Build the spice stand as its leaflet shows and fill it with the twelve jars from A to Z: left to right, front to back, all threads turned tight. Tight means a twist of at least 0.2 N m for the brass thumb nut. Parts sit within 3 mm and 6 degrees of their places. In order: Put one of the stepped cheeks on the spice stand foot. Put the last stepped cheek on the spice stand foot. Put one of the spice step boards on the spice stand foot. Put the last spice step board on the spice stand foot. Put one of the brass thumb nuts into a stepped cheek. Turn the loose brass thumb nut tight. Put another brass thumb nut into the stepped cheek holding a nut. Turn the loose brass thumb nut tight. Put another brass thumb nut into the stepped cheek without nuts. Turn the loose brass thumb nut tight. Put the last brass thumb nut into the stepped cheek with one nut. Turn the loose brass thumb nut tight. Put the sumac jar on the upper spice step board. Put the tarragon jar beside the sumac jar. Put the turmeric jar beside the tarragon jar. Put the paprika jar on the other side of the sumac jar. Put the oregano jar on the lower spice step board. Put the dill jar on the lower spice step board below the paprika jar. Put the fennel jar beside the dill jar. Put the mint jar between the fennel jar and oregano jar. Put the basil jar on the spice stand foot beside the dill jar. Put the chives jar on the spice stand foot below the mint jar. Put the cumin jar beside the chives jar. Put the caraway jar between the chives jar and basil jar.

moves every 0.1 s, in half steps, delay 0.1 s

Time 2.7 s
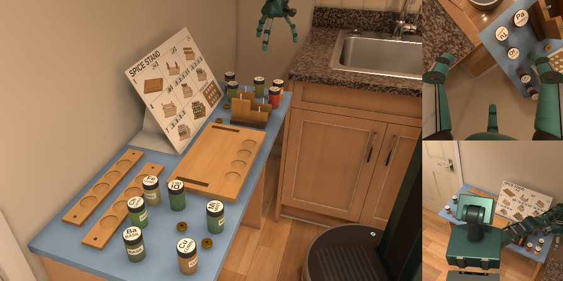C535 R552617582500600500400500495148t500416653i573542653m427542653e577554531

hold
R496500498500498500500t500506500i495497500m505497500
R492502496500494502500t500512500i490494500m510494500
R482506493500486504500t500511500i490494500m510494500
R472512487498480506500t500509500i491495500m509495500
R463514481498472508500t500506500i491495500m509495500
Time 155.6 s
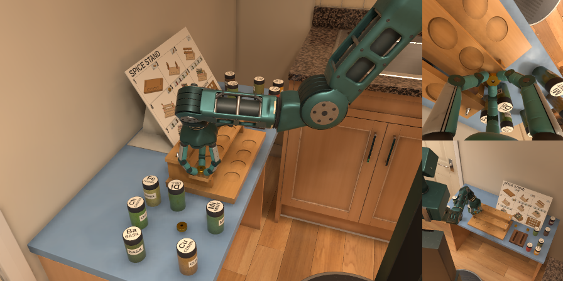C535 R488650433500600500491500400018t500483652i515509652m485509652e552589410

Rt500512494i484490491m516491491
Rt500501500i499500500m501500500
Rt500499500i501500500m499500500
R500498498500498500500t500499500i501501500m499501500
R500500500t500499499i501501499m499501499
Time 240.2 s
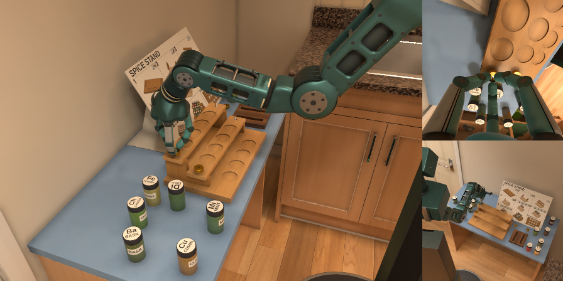C535 R471637441500600500582500443010t500487653i510506651m486508653e549587416

R502516498500546500500
R502516498500590498500t500501499
R500514500500614498500
R500514500500620496500t500501499
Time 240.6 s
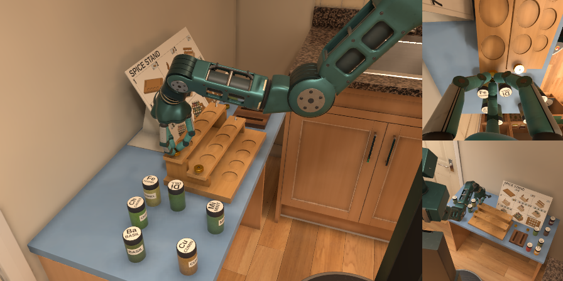C535 R471637441499600500544500410009t500489651i510506650m486508653e544583414

R502514500500620498500i502501501
R504512498500612498500t500497502i501501501
R506502497502574498500t500497502
R506494497500532496500
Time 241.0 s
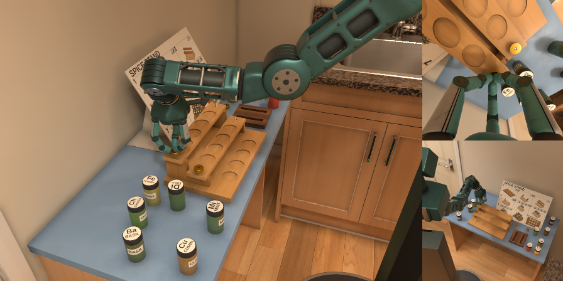C535 R470637441499600500475500403008t500489651i509505650m486508653e532572415

R506494497t500497502
Rt500497502
Rt500500501
R502498500t500501499
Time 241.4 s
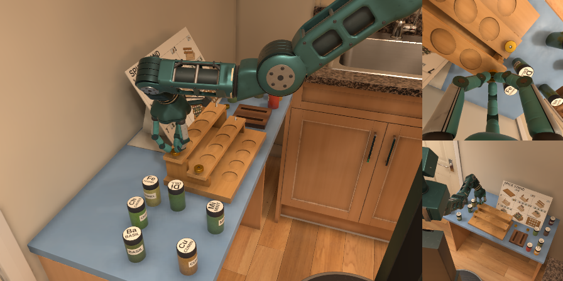C535 R471637441500600500471500404011t500486654i510506651m486508653e531572415

hold
Rt500501499
R498500500500498500500t500496500i504502502m500500499
R500500500500486500500t500491500i509505502m495503499
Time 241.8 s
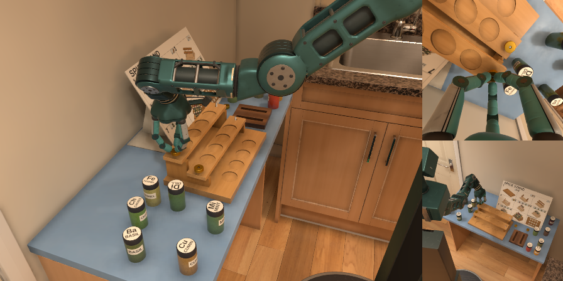C535 R471637441500600500472500404011t500487652i511506651m486508653e531572415

R500500500500470500500t500489500i510506501m493504499
R502500500500444500500i507504501
R500500500500422500500
R500500500500408500500t500499500
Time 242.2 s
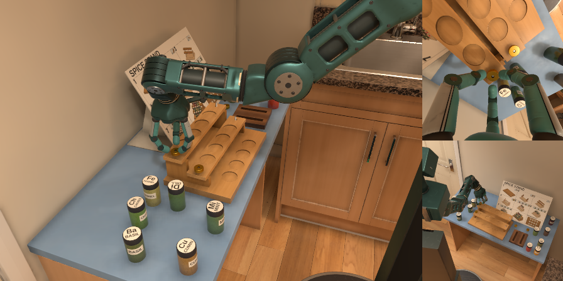C535 R471637441501600500500500400029t500477652i520511652m480511652e535576414

R500502500500412500500
R502506502500444502500
R502514502500478502500
R500518500
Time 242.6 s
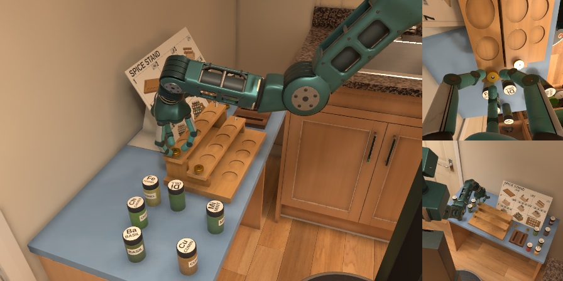C535 R471638441500600500548500412031t500476652i520512653m479512652e545584414

R500520500
R500512498
R500506500
hold
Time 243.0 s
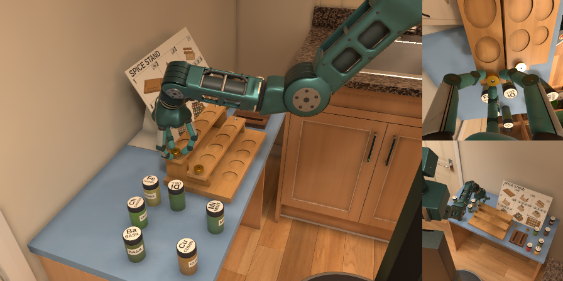C535 R471640441500600500548500412031t500476652i520512653m479512652e545584414

R500502500
Rt500503500i498499500m502499500
Rt500505500i496497500m504498500
Rt500505500
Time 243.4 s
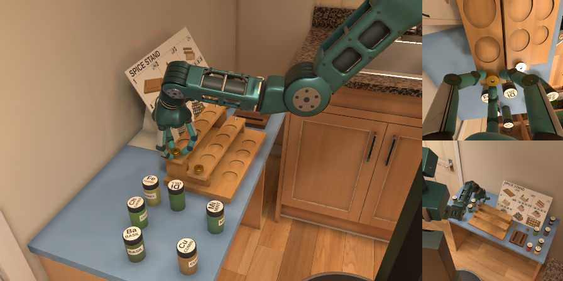C535 R471640441500600500548500412027t500479652i519511653m481511652e545584414

R500502500500502500500t500505500i495497500m504498500
Rt500501500i495497500m501500500
Ri495497500
R498504498500502500500i494497499
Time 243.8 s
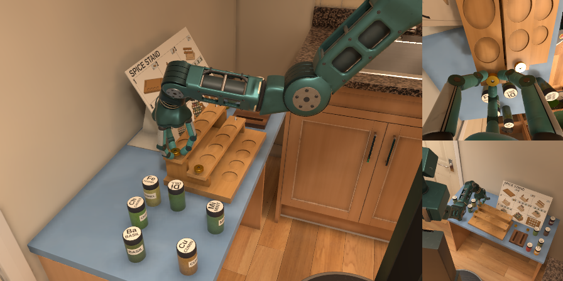C535 R471640441500600500547500412023t500480653i516510654m481511653e544584414

R498504498500514500500i493496499
R498504498500528500500t500506498i492495496m507496497
R498504498500538500500t500516493i482489489m519489490
R496504498500540502500t500524487i472484479m530483480
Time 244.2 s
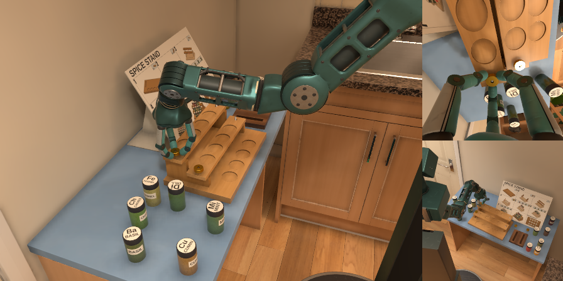C535 R472640441501600500532500405020t500482653i514508653m482510653e542582414

R496502498500540502500t500525485i470483476m532481477
R496502498500540500500i470483477
R496500498500540500500m531482478
R496500498500540500500t500523487
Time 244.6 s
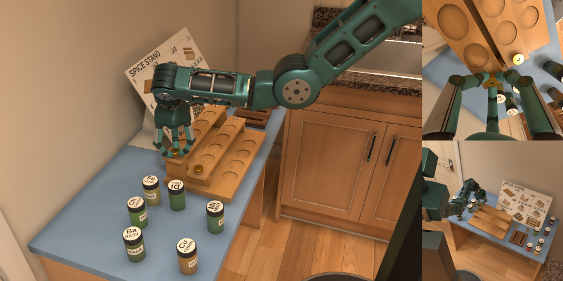C535 R472640441500600500509500400017t500484651i513507652m483510652e539579414

R494500499500542500500i471484478
R496500498500540500500
R496500498502526500500
hold
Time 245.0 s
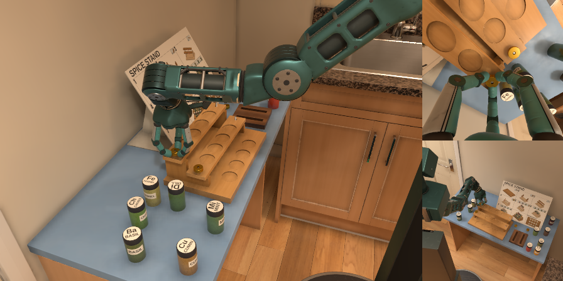C535 R472640441500600500482500402017t500484651i512507652m482510652e533574414

R496500500500504500500
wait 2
Ri471485479
Rt500517491i477488485m524485485
Rt500506497i492496496m509495496
Rt500499500i501500500m500500501
R494502499500500500500t500499500m499500500
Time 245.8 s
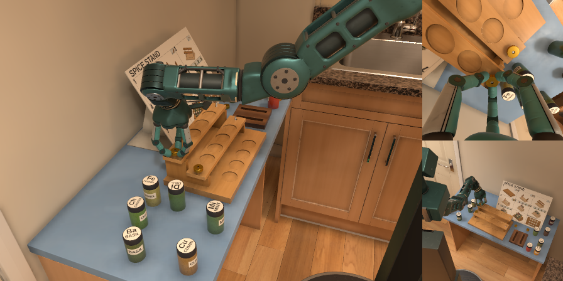C535 R472640441500600500481500402019t500483652i514508652m482511652e533574414

Rt500498500i501501500m499501500
Rt500498500i501500500m498501500
R496502500500496500500t500497499i502501499m496502500
R498502500500480500500i502501499m496502500
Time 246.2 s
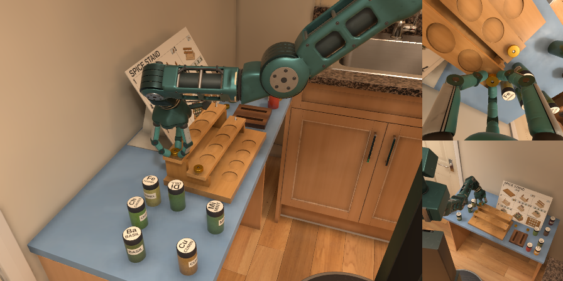C535 R471640441501600500482500402024t500480652i516509652m480511652e532573414

R498502498500464500500t500499500m496502500
R500500498500454500500
R500500500500452500500m497502501
R500500500500452502500
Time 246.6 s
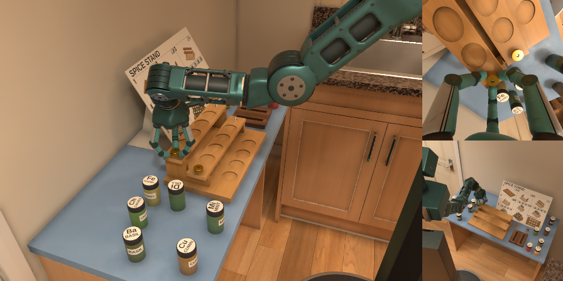C535 R471640441501600500511500401028t500479652i517510652m477513652e538579414

R500502500500452502500m499500500
R500502500500452500500m503498500
R500500502500456500500
R500500502500472500500
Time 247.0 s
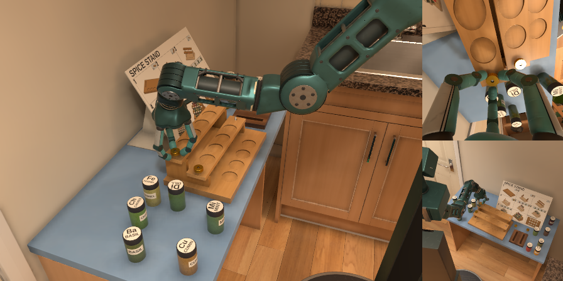C535 R471640441501600500543500410028t500479652i518510652m478513652e544583414

hold
hold
hold
Rt500503501i497498501m504498500
hold
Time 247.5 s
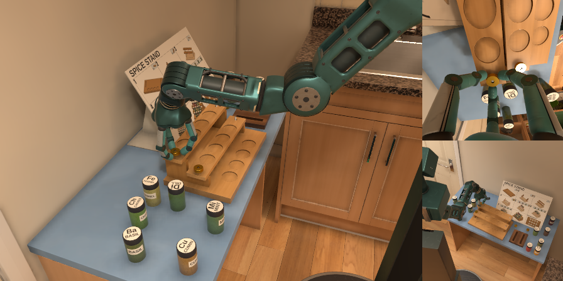C535 R471640441500600500548500412026t500479652i518510652m480512652e544584414

Rt500504500i501501500m504498500
Rt500503500m500500499
Rt500509496i488493494m513492494
R500502498500504500500t500518490i476486486m524486485
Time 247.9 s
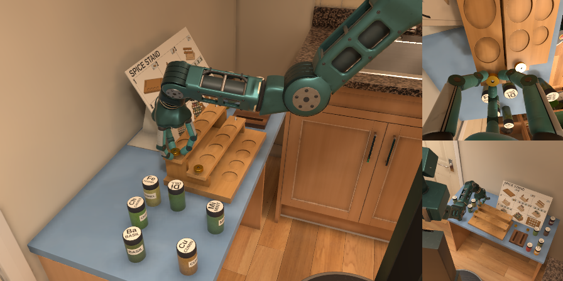C535 R471640441500600500548500412023t500482653i517510652m481511653e544584414

R500502498500516500500t500521488i472484483m529483481
R500502500500528500500t500523487i471484480m532482478
R498500500500536500500t500524486i471483479m533481476
R498500500502540500500i472484480
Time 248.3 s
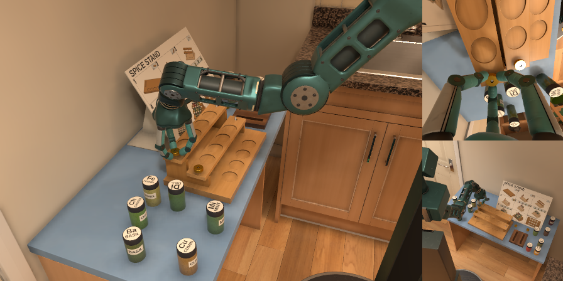C535 R471640441500600500533500406018t500482652i514508651m485509651e542582414

R498502502502542500500t500525485m527484481
R498500502500542500500
R500500502500542500500m526484482
R500500502500542498500
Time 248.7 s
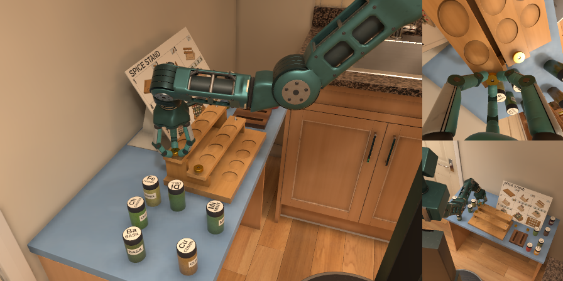C535 R471640441500600500505500400018t500482652i515509651m485509651e537578414

R500500502500542498500
R502500500500538500500i471483479m525484482
R502500500500524500500i470481478m524485483
R502500498
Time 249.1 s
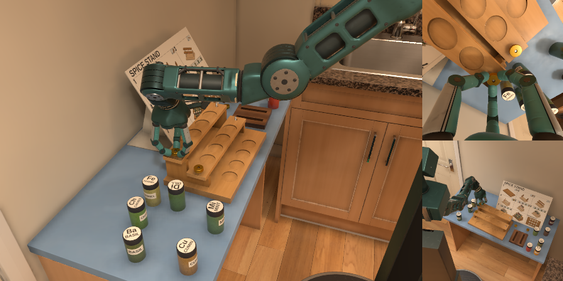C535 R471640441500600500482500402018t500484651i516509652m486508651e533574414

hold
R502500498500502500500t500523487i470481478m525485483
Rt500517491i476485485m519488488
Rt500506497i491494496m507496497
Rt500499500i500500501m499500500
Rt500499500i501500500
Rt500499500i501501500m499501500
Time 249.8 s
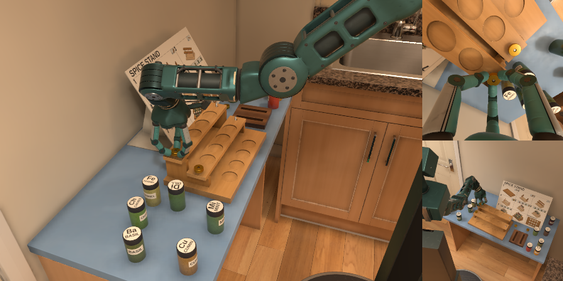C535 R471640441500600500481500402021t500482652i517510653m484509651e532573415

R500494498t500499499i502501499m499501499
R500484498t500499499
R500472498
R500464500
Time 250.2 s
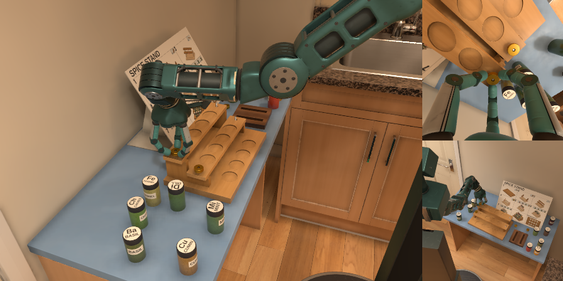C535 R471638441500600500480500402024t500480651i519511652m483510651e533574414

R500470500t500498501m499501501
R500480502t500497501i501501500m498501501
R500492500
Rt500498501i501501501m498501501
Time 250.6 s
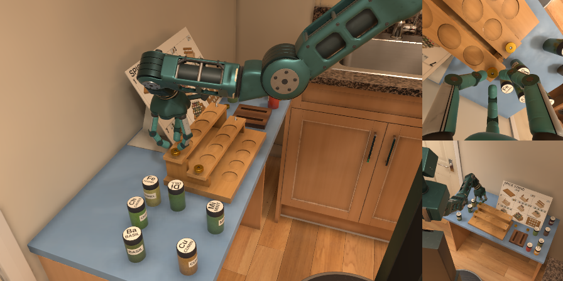C535 R471633441500600500480500402027t500478652i520511652m482511651e533574414

hold
R500498500
hold
Rt500498500i501501500m498501501
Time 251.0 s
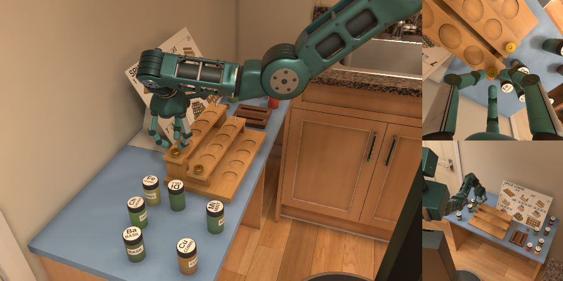C535 R471633441500600500480500402030t500477653i521512653m480511652e533574414

R508500499
R520500496m498501500
R537502491
R551500485
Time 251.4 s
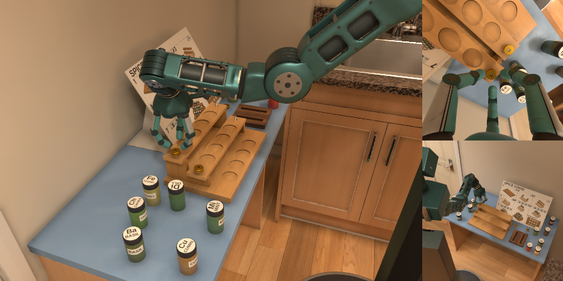C535 R474633440500600500480500402033t500475652i522512653m479512653e535576414

R553500485
R547500486
R533500491
R522502494
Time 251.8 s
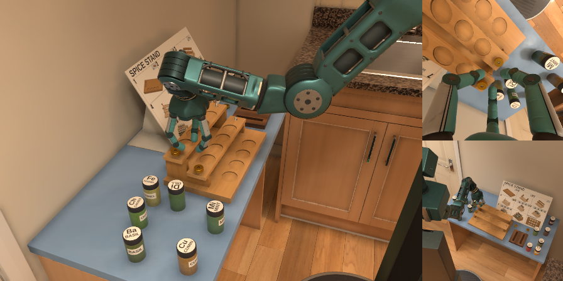C535 R484633437500600500480500402034t500475652i522513653m478513652e546585412

hold
R502500500
hold
hold
hold
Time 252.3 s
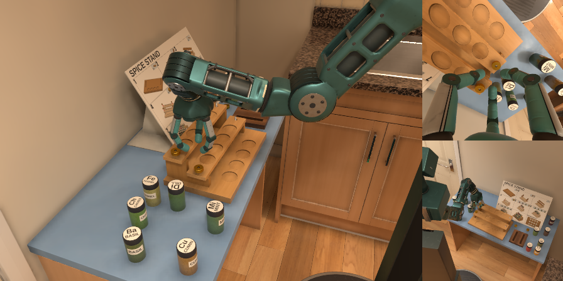C535 R486633437500600500480500402034t500475652i522513653m478513652e547585412

B497500497
B489500488
B477501475
R506498501 B464501462
B453502452
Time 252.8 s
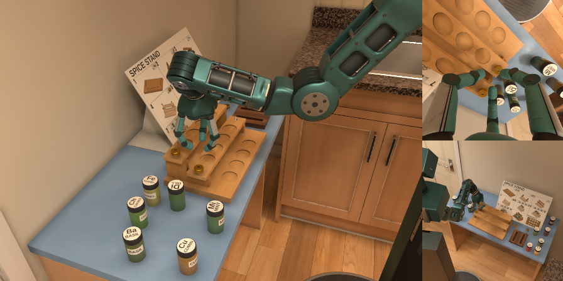C535 R492633442501600500476500403034t500475652i522513653m478513652e555585415

R510494502 B444503442
B437504433
R504498501 B433504431
B431504430
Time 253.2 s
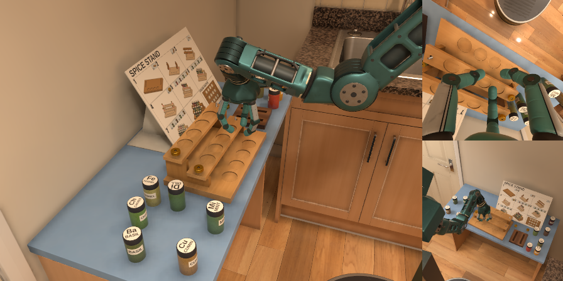C535 R525633461500600500460500409034t500475652i522513653m478513652e583585423

B433504430
B437504433
B443504440
R495502498 B450503450
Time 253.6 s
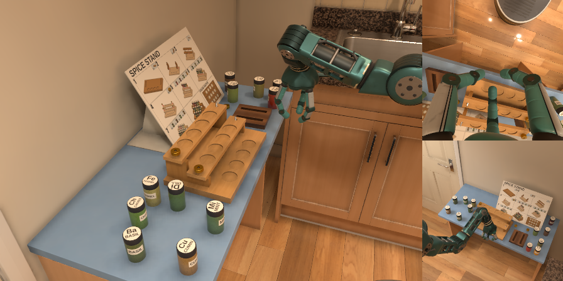C535 R565632474500600500442500418034t500475652i522513653m478513652e613585427

B460502461
B473501474
R493502500 B486501486
R491504501 B499501493
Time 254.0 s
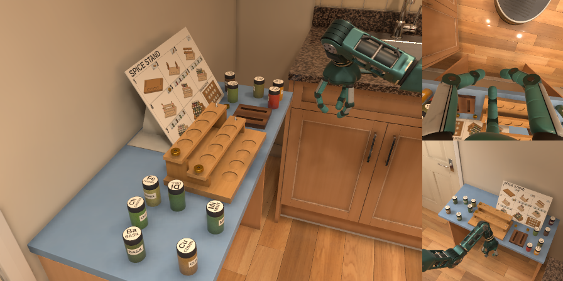C535 R587632477500600500434500425034t500475652i522513653m478513652e627585425

R491504501 B511501492
B522500483
B532500472
R499502506 B541499463
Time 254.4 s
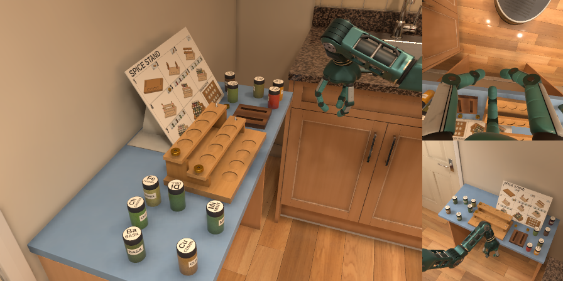C535 R584632481500600500433500426034t500475652i522513653m478513652e624585428

B549498457
B557498451
B564497448
B569496444
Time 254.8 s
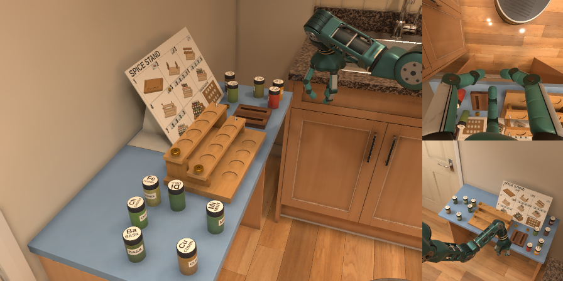C535 R579632505500600500424500435034t500475652i522513653m478513652e609585451

B571496441
B572496443
B572496443
B570496444
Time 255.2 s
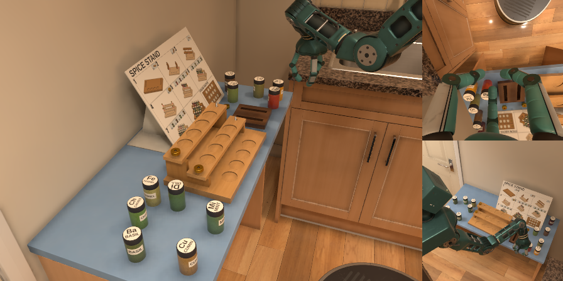C535 R574633537500600500414500448034t500475652i522513653m478513652e596585479

B567496447
B561497453
B554497459
B546498465
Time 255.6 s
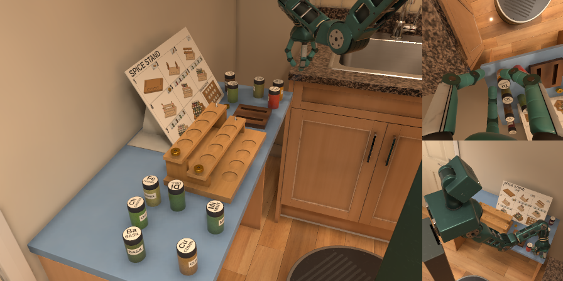C535 R575633563500600500408500460034t500475652i522513653m478513652e590585499

B537498472
B527499481
B517499488
R500498496
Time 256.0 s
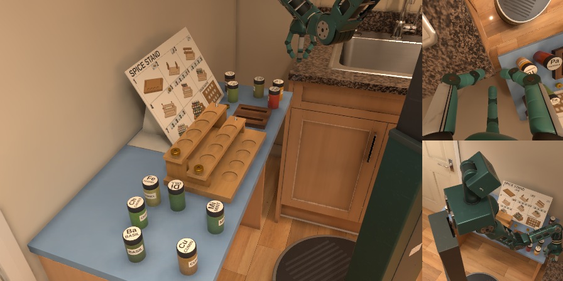C535 R578633582500600499405500469034t500475652i522513653m478513652e586585516

hold
hold
hold
R500500500
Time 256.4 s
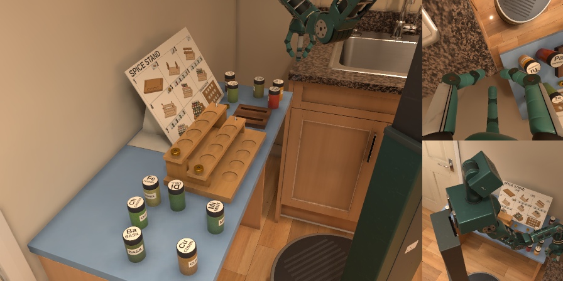C535 R578633582500600500405500469034t500475652i522513653m478513652e586585517

hold
hold
hold
hold
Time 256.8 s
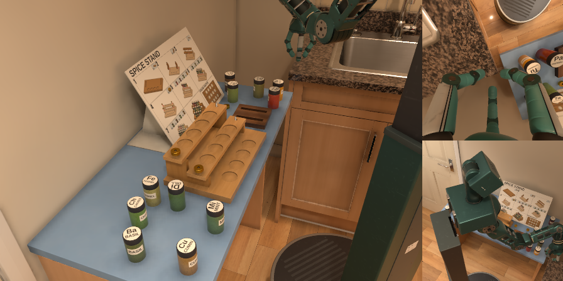C535 R578633582500600500405500469034t500475652i522513653m478513652e586585516

R494500493500498500500
R484502486500494500500
R470506475500488500500
R453508463500482500500
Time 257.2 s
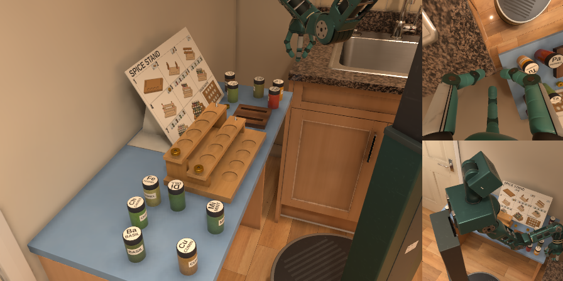C535 R577633581500600500406500467034t500475652i522513653m478513652e586586515

R437508450500476500500
R427510438500472500500
R421510431500470500500
R420512430500468500500
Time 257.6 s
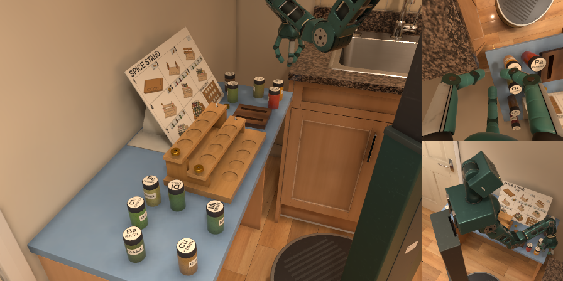C535 R563635570501600500413501450034t500475652i522513653m478513652e582590505

R417512431499468502500
R416512433499468502500
R417512431499468502500
R419512432499468502500
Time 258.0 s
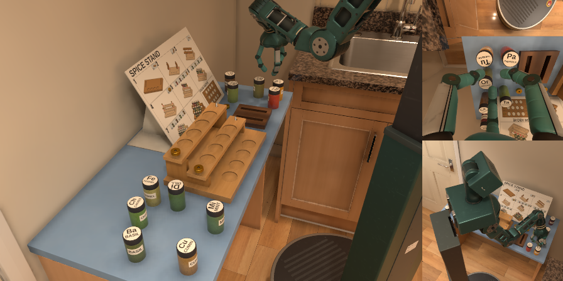C535 R547637558500600500425501434034t500475652i522513653m478513652e579591499

R419512432499468502500
R419512432500468500500
R417512431498468499500
R417512431497468501500
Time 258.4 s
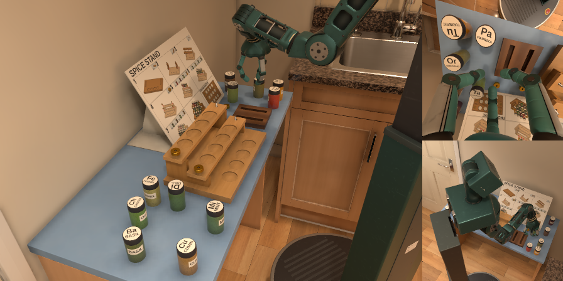C535 R530640544500600501442501419034t500475652i522513653m478513652e574591493

R419512432499468502500
R421512433499470502500
R428510441499472502500
R438510448499476502500
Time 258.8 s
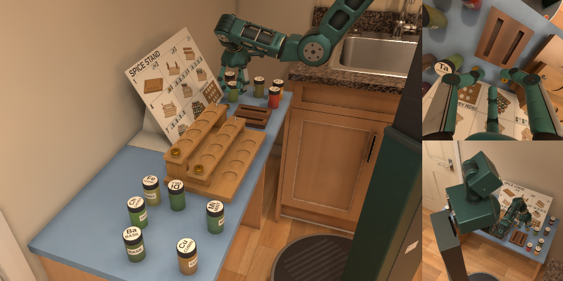C535 R513642530501600500462501408034t500475652i522513653m478513652e567589489

R451512458500480500500
R459512468500484500500
R474514479499490502500
R487512490499496502500
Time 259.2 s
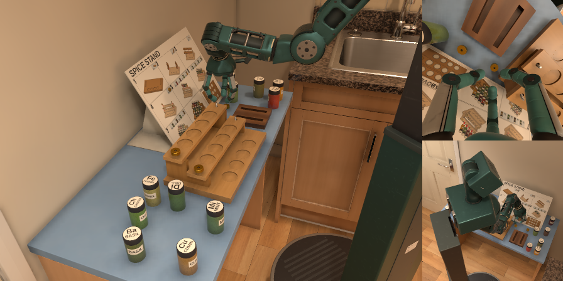C535 R501645521501600500477500403034t500475652i522513653m478513652e560586485

R497508497
hold
R500500500
hold
